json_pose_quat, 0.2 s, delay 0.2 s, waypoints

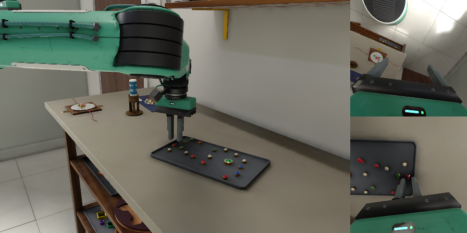R 552 -393 835, -1 0 -100, -29 96 0, 17. L 427 390 1112, 0 0 -100, 0 100 0, 110. Base. Camera -57 -948 1174, 70 64 -32, 67 -74 0
{"right": {"position": [0.552, -0.393, 0.835], "rotation": [0.005, 0.147, -0.989, 0.000], "gripper": 0.017}, "left": {"position": [0.427, 0.390, 1.112], "rotation": [0.001, 0.001, -1.000, 0.000], "gripper": 0.110}, "base": [0.000, 0.000, 0.000]}

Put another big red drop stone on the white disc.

{"right": {"position": [0.545, -0.394, 0.825], "rotation": [0.001, 0.152, -0.988, -0.002], "gripper": 0.009}, "left": {"position": [0.426, 0.390, 1.112]}, "base": [0.000, 0.000, 0.001]}
